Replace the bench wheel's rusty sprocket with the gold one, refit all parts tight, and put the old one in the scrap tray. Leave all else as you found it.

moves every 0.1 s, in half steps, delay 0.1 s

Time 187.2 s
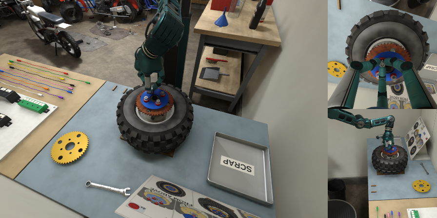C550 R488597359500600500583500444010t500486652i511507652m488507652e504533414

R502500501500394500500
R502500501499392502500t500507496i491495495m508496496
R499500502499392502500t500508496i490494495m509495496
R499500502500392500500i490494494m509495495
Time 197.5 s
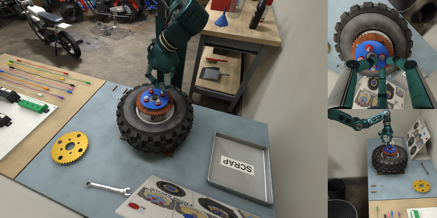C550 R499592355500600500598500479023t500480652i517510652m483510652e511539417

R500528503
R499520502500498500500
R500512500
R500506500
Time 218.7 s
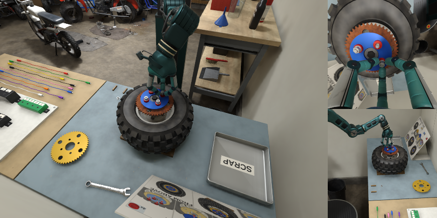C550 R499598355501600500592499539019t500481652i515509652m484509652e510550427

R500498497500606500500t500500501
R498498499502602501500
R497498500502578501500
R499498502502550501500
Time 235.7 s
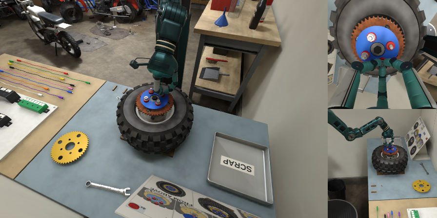C550 R499597354500600501538500592007t500489652i510506652m489506652e506556435

R502500501498486499500t500516491i481489487m519489487
Rt500513494i485491491m515491491
R502498501501498498500t500514493i484490490m516490490
Rt500513493i485491490m515491490
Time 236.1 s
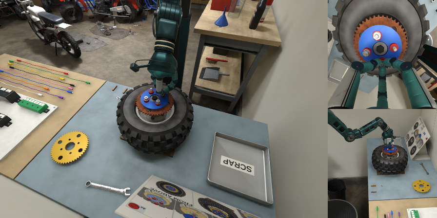C550 R499598354500600500525500597007t500488652i510506652m489506652e505557436

Rt500514492i484490489m516490489
Rt500512494i486492492m513492492
R502500501500504500500t500504499i495497498m505497498
R502498501500510500500t500499500i501500500m499500500
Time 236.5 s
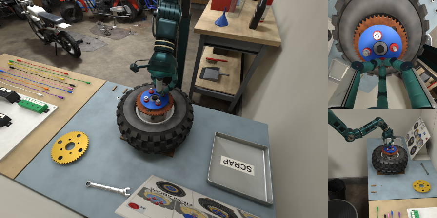C550 R499597354500600500524500597008t500488652i510506652m489506652e505557435

R502498501500520500500t500499500m499501500
R500500500500536500500t500499499i501501499m498501499
R500500500500566500500t500498499i502501499
R502500501502592501500t500494500i505503500m495503500
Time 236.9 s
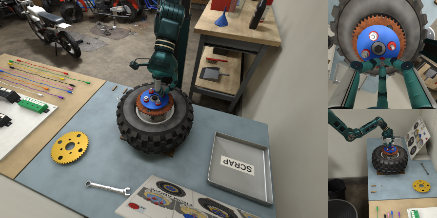C550 R499597354501600500540500592012t500486653i512507652m488507652e506556435

R500500500502604501500t500494500
R501500498500606500500m497502501
R501500498500606500500t500499500
R498500499502606501500
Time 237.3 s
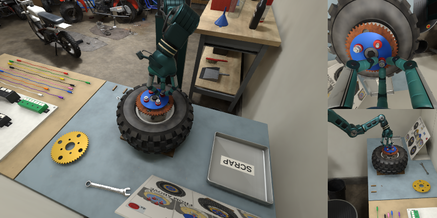C550 R500597355501600500592499539023t500479652i517510652m483510652e510550427

R498498499502608501500
R498498499502602501500
R498498499502578501500
R500498500500550500500
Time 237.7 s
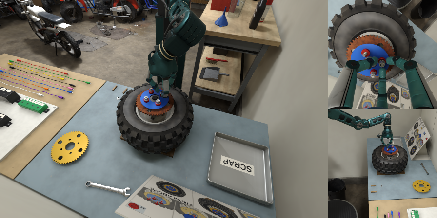C550 R499597355500600500592500461023t500480653i517510652m483510652e511535414

R502500501500528500500
R499500502500514500500
hold
R500500500
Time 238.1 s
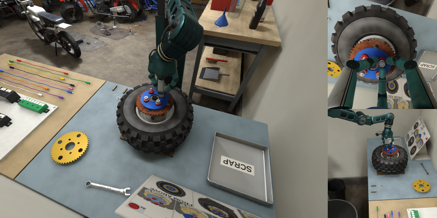C550 R499597355500600500579500439023t500480653i517510652m483510652e510528409

hold
hold
R500500500500498500500t500505500i496498500m504498500
R500500500500496500500
R500500500500496500500t500505500i496498500m504498500
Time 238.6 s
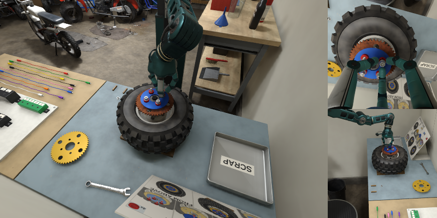C550 R499597355500600500579500439019t500482653i516509652m484509652e510528409

R502500501500496500500t500505500i496498500m504498500
R502500501500496500500t500505500i496498500m504498500
R500500500500494500500t500501500i496498500m501500500
R500502500500486500500t500504498i495497497m505497497
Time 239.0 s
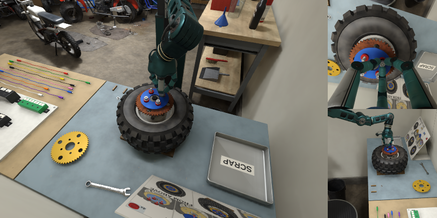C550 R499597355500600500581500442011t500487653i512507653m487507653e510529409

R500502500500474500500t500512493i486492491m515492491
R500502500500442500500t500515492i483490489m518490489
R501500498500408500500i484491490
R502500501500394500500i483490489m517490489
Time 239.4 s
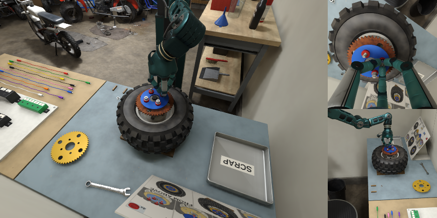C550 R499598355501600500596500472008t500488652i510506652m489506652e511536414

R502500501498390499500t500516491i481489487m519489487
R502500501498390499500t500518490i479488485m521488485
R502500501497390500500t500519489m522487484
R502500501497390500500m522487485
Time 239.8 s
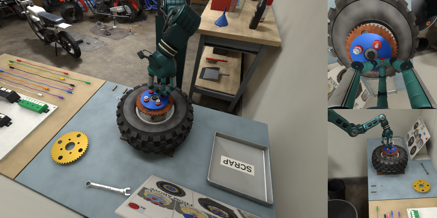C550 R499598355501600501585499552007t500488652i510506651m489506651e510550427

R502500501498396499500
R502500501498422499500
R502500501498450499500
R502500501498470499500
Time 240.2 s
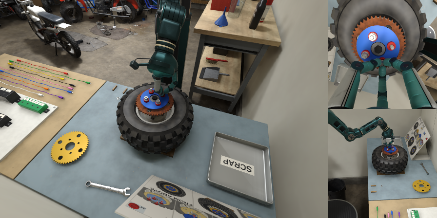C550 R499597354500600500535500594007t500488652i510506651m489506651e506556435

R502498501501484498500
hold
hold
R502498501498504499500t500514492i484490489m517490489
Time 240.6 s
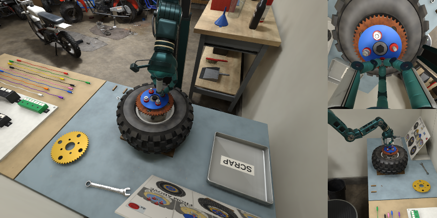C550 R499597354500600501524499597007t500488652i510506651m489506651e505557435

R502498501498510499500t500505498i494497497m506496497
R502498501500522500500t500499500i501500500m499500500
R502498501500536500500t500499500
R502500501502566501500t500499500i501501500m499501500
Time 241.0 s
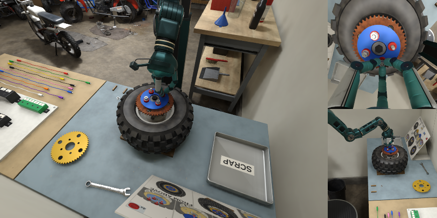C550 R499597355500600500536500593011t500486653i511507652m488507652e505557435

R500502500502592501500t500499499i502501499m498501499
R500500500500604500500t500496499i505503500m495503500
R500500500500606500500t500495499m495503500
R501500498502608501500t500495500
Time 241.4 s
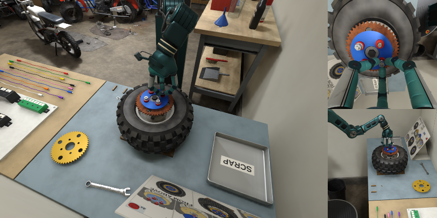C550 R499597355501600500587499549018t500483652i515508652m485509652e509552430

R501498498502608501500t500498501
R500498497500606500500m500500501
R498498499500600500500t500501500
R498498499502578501500
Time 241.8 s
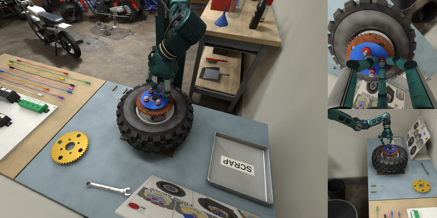C550 R500597355501600500595499470024t500479653i517510652m482510652e511540417

R497498500502550501500
R499500502500528500500
R502500501500514500500
hold
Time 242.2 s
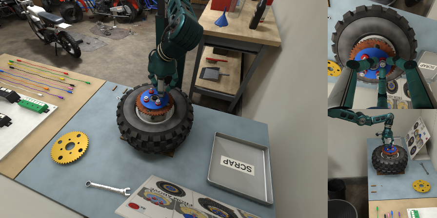C550 R499597355500600500579500439023t500480652i517510652m483510653e510529409

hold
hold
Rt500502500i499499500m503498499
R500500500500496500500t500505500i497498500m505497499
Rm505497500
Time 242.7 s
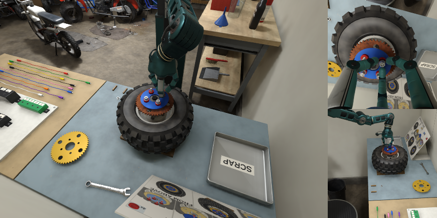C550 R499597355500600500579500439021t500481652i516509652m484509652e510528409

R500500500501496498500t500505500i497498500m504498500
R500500500501494498500t500505500i496498500m504498500
R500500500500494500500t500505500m499500500
R500502500500488500500t500499500i496498501
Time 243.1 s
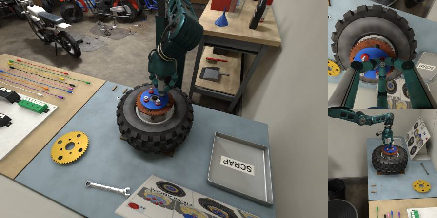C550 R499597355500600501581500442012t500486653i513507652m488507653e510528409

R500502500498474499500t500507496i492496496m510494495
R501502498498440499500t500514492i484491489m520489488
R501502498500408500500t500518490i479488485m524486485
R502500501499394502500t500519489i479488484m523486484
